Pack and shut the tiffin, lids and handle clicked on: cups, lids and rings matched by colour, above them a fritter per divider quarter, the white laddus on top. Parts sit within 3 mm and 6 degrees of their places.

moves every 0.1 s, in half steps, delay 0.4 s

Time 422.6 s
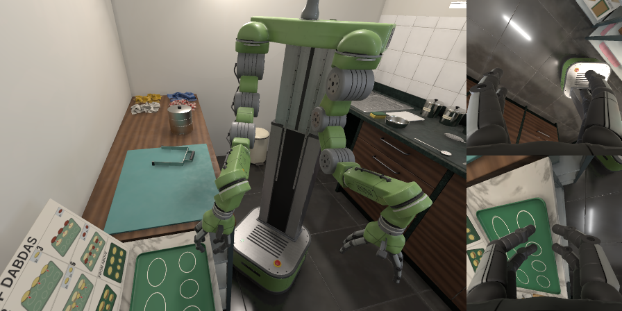C533 R487659361474597499596526505026t518479647i518520646m482521647r482480646e513601440 L610660351500600500421500561126t518574647i518426647m482426647r482574647e601618426

B463454495
B460452495
B457448494
B456445494
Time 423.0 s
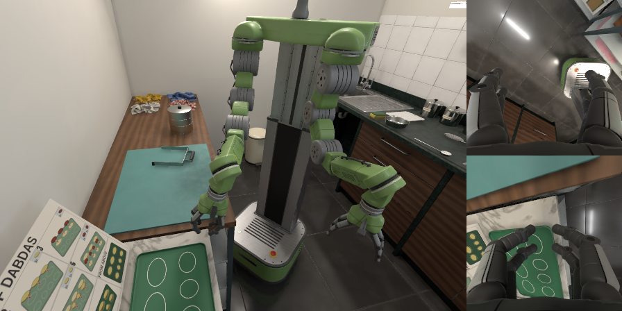C533 R481659382474597499596526504026t518479647i518520646m482521647r482480646e508601460 L604660370500600500421500562126t518574647i518426647m482426647r482574647e596618445

B455444494
B453443494
B453443494
B454443494
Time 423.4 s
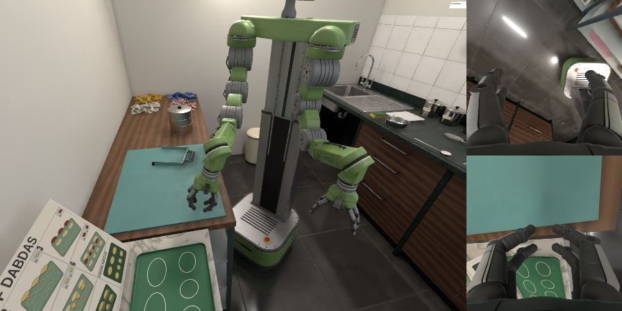C533 R474658407474597499597526503026t518479647i518520646m482521647r482480646e501601488 L597660394500600500422500563126t518574647i518426647m482426647r482574647e589618472

B454444494
B455446495
B457448495
B460450495
